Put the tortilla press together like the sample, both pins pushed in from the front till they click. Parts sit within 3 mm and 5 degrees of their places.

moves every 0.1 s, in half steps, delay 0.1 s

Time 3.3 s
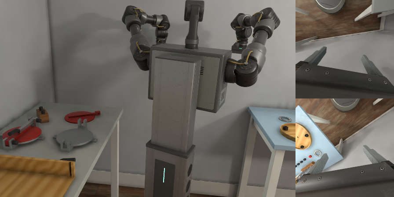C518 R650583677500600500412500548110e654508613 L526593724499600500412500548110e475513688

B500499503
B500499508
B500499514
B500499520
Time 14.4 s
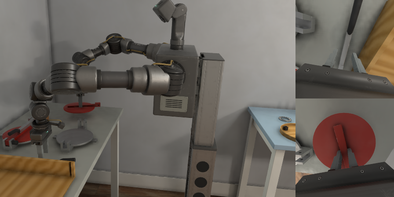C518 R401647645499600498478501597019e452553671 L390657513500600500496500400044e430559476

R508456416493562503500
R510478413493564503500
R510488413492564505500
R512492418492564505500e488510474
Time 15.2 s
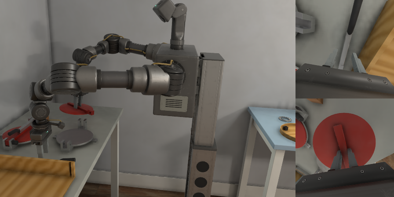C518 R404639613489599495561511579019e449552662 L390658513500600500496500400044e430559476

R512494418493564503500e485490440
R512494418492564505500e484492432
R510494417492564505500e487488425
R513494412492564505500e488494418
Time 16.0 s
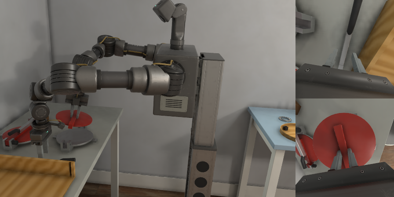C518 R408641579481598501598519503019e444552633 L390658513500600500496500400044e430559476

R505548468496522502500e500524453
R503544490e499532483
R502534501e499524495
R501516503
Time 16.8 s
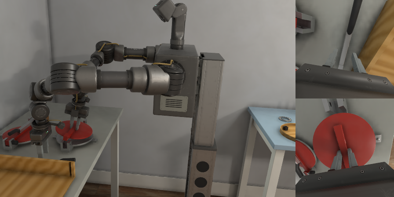C518 R409652572480598502597520489019e443559622 L390658513500600500496500400044e430559476

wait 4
R503494499
hold
hold
hold
R500498500
R500502500
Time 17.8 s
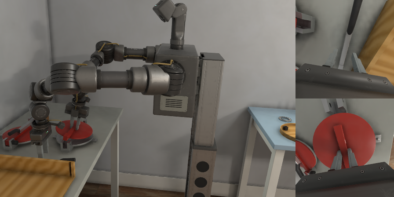C518 R409652572480598503597521488019e443559622 L390658513500600500496500400044e430559476

R500506500499502502500
R503508499
R503508499
R505504499
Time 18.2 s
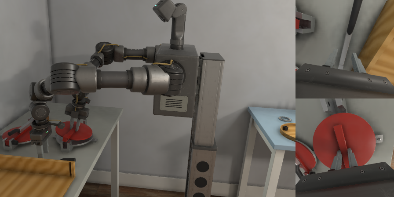C518 R409654572479598502597521488019e443560622 L389658513500600500496500400044e430559476

R507500500
R507498500500500496500
R503500499499500490500
R500504500498498487500
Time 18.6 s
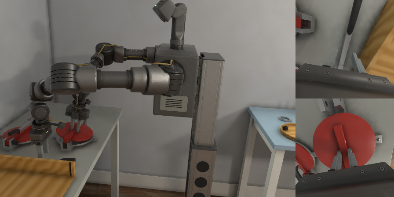C518 R409655572481598502597519487019e443561622 L390658513500600500496500400044e430559476

R500508500498498485500
R500508500499500486500
R500508500498500487500
R500506500499500490500
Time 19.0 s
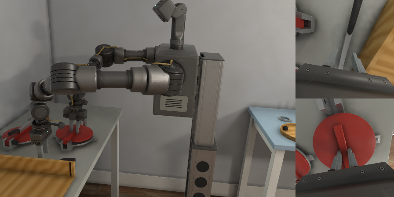C518 R409657572491600501599509487019e443563620 L389658513500600500496500400044e430559476

R500506500499500490500
R500506500498500492500
R500506500499500495500
R502506501499500497500
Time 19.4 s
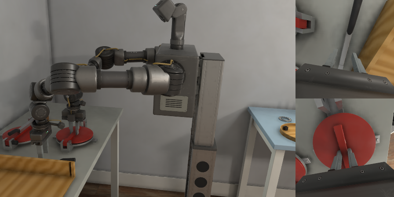C518 R409659572498600500599502488019e444566618 L390658513500600500496500400044e430559476

R502506501499500497500
R502504501
R500500500
hold
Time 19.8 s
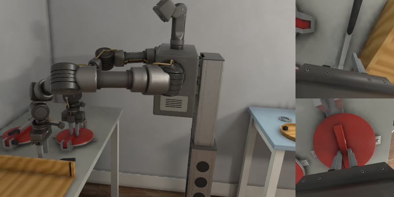C518 R409661572500600500599500488019e444567617 L390658513500600500496500400044e430559476

hold
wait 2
L500514500
L501530498498498499500
L503542499
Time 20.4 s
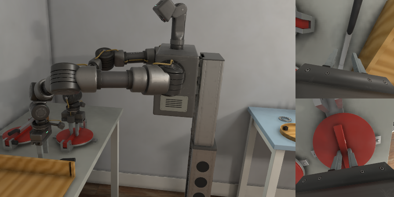C518 R409661572500600500599500488019e444567617 L389658513500600500496500400044e430559477

L500542500
L502534501
L500524500
hold
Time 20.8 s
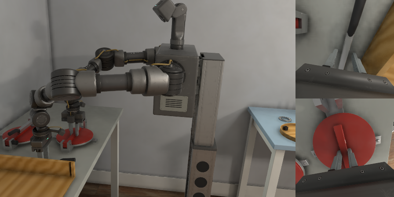C518 R409661572500600500599500487019e444567617 L390666513500600499497499400044e429565479

hold
hold
R503500499500500500518 L502500501500500500460
L502500501500500500460
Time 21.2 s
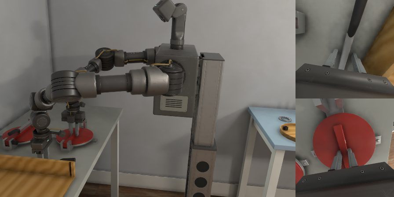C518 R409661572500600500599500488019e444567617 L390668513500600499496500400044e429566479

L502500501500500500460
R500500500
hold
hold
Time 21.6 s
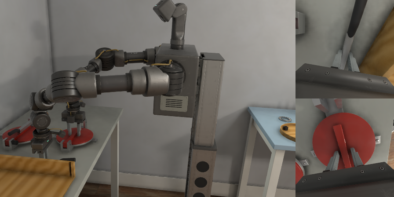C518 R409661572500600500599500488037e444567616 L390668513500600500497500400019e429566479

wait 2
R500480500 L500480500
R500456500 L500458500
R499426502499502502500 L500426500500506500500
R498408508496506502500 L503406507499516502500e505434491
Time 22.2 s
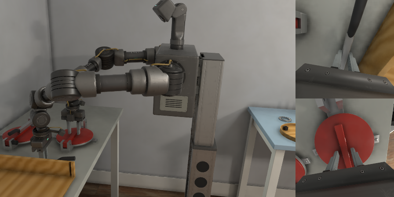C518 R409658572500600500599500488037e444565617 L389665513500600500496500400019e429564478

R476404528489516507500 L507394523498534503500e505420503
R453416556481526512500 L514400546495548504500e504422521
R429444579474534517500e501476627 L520422575494560506500e499434544
R418472591469540521500e509500633 L523450593493564508500e495452560
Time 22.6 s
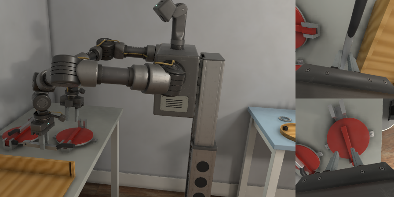C518 R406642575496600495598503480037e443554629 L391648515498600499481499402019e430550478

R416494594466542522500 L527476600493568508500e494466569
R415500591466544522500 L528488598493570508500
R416500590466544522500 L530494595494570506500
R416498590467546524500 L528496594494570506500
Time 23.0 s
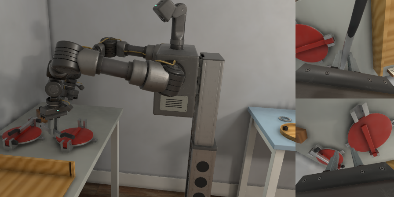C518 R388637595476594476586509450037e446557654 L396639536491600496436491424019e429542491

R416498594467546524500 L529498596494570506500
R415500596468544523500 L528496601495570509500e505484582
R414504598469540521500 L529496604495566509500
R411508594473536519500e522544534 L531498605495564509500
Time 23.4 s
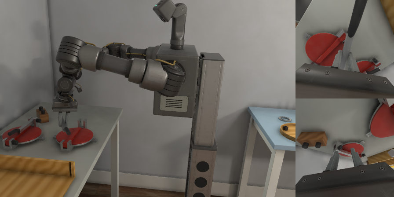C518 R371637613454582467565507424037e452567672 L401639555485599498408485463019e429540506

R417522581479528515500e511542509 L531508607496560507500
R428532557487518511500 L529518599497550505500
R448538529493510508500 L522532576498534503500
R465534507 L513542548499518502500
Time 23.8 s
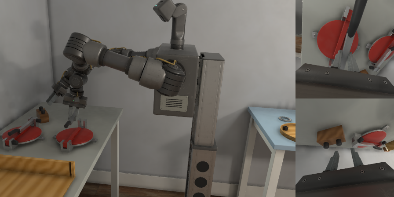C518 R355640630439572466548500413037e454575675 L407640576480598502402480503019e432540523

R483522497 L508542521499508502500
L504534505
L501518498500500500500
hold
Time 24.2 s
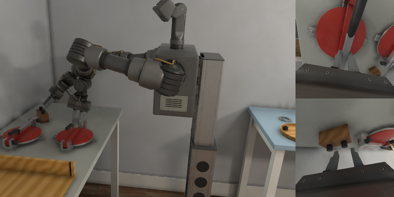C518 R350645631437570467547500412037e453579670 L409648582479598502403479512019e432546530

hold
hold
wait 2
R499500497
hold
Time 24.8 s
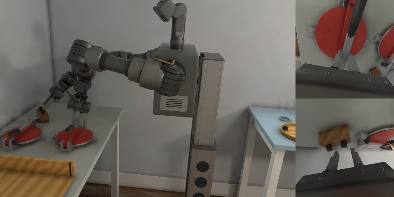C518 R351645631437570467547500412037e453579670 L409649582480598503403480511019e432547530

hold
hold
hold
L503502499
L502506501499502502500
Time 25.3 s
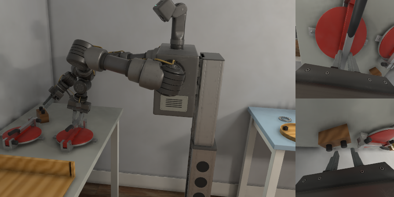C518 R350645631437570467547500412037e453579670 L409649582480598503403480511019e432547530

L502510501
L502510501
L503510499
L505506499
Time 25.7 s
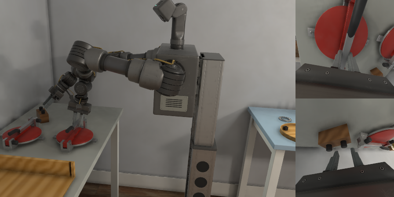C518 R350645631437570467547500412037e453579670 L410651582479598502403479512019e432548530

L507502500
L504502500500500493500
L503506499498502487500
L503510499498502485500
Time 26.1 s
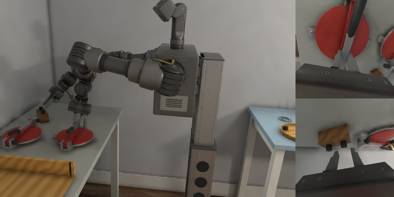C518 R350645631437570467547500412037e453579670 L410652582482598502402481512019e432549530

L503512499498502485500
L502512501497502486500
L502510501497502486500e503510514
L502510501498500487500
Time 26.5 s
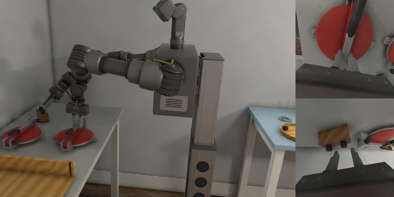C518 R350645631437570467547500412037e453579670 L410655582491600501401491512019e432552531

L503510499499500490500
L501510498500500493500
L501508498499500495500e499520502
L500506500e499522502
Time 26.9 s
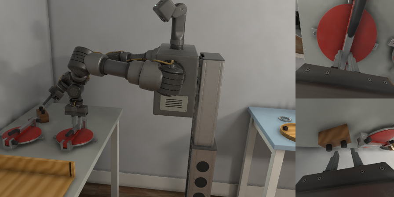C518 R350645631437570467547500412037e453579670 L410657582498600500401498512019e432554533

L500506500
hold
hold
hold
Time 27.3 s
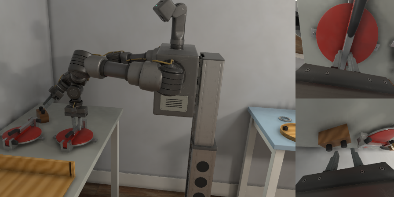C518 R350645631437570467547500412037e453579670 L410658582499600500401499512019e432558533

R495510497
R488522493
R486532489501500498500
R485532491
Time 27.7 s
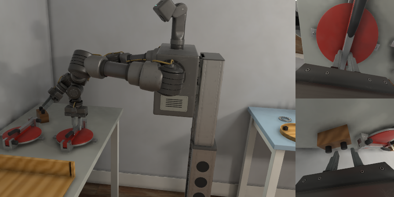C518 R349648630437570467547500412037e452581667 L410658582499600500401499512019e432558533

R489526491
R491518495
R497510498
R498504499
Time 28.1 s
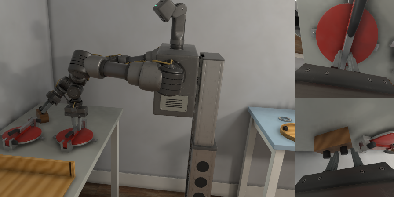C518 R347652629438571467547500412037e450584660 L410658582499600500401499512019e432557533

hold
R500500500500500500463 L501500498500500500518
hold
hold
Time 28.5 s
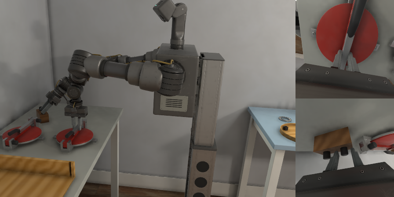C518 R346653629438571467547500412035e450584659 L410658582499600500401499512021e432557533

hold
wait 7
R501500503
hold
hold
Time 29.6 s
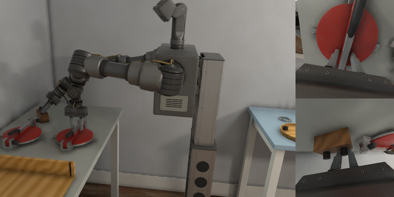C518 R347653629438571467547500412020e450584659 L410658582499600500401499512037e432558533

hold
R501480498 L500480500
R501458498 L500456500
R500436500 L499426497
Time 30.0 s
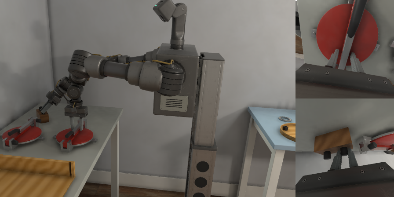C518 R347653629438571467547500412020e450584660 L410658582499600500401499512037e432557532

R504426498500498500500 L503408488500500500540
R516414496507494504500e508442545 L502396462500500500540e503416453
R535410488514486508500e519434562 L501396433500500500540e500414426
R569432478526476515500 L501404409501500498540e501422405
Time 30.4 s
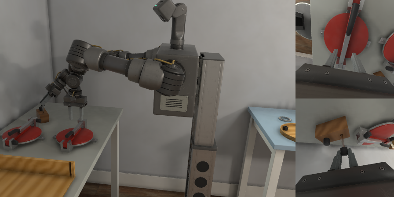C518 R348638629438571467548502412020e450575666 L410641579499600500401499512051e432544527

R597464470534466521500 L503414394501500498540
R611494466542460523500 L503424385498500499530
R609504465544456524500 L503428383
R602512466546456525500e525482540 L502434384
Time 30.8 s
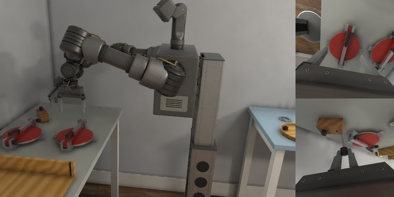C518 R361629625435570469560523424020e458567682 L410625562499600500401499512101e433530506

R598512468548454529500e521482531 L500434383e534450392
R594510468548454529500 L502440392e537456403
R596508469549454527500 L503444402e536462417
R593510469549454527500 L504458428e530474439
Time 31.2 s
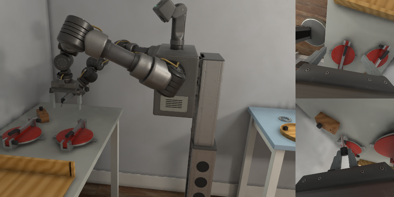C518 R384631617431567472572558462020e462563689 L410610537499600500401499512110e438521485

R589510472549454527500 L500472453
R589510472548454529500 L500488477
R592508471548454529500 L497496493500500500500
R596510469548454529500 L500500500
